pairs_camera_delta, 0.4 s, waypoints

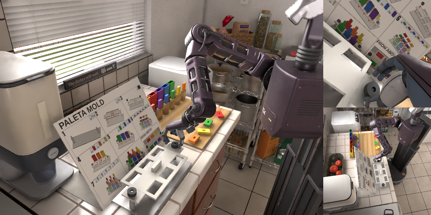R 44 136 931, -4 88 47, -85 -27 45, 41, tips 13 12 104, 20 66 105, 5 66 105, -8 34 55, -18 32 50. Base. Camera 643, 3 -88 -48

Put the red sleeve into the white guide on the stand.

position x=-1 y=-42 z=+6 grip=-1 thumb thumb_x=+0 thumb_y=+0 thumb_z=+0 index index_x=+0 index_y=+0 index_z=+0 middle middle_x=+0 middle_y=+0 middle_z=+0 ring ring_x=+0 ring_y=+0 ring_z=+0 little little_x=+0 little_y=+0 little_z=-1 | base forward=+0 left=+0 turn_left=+0.0
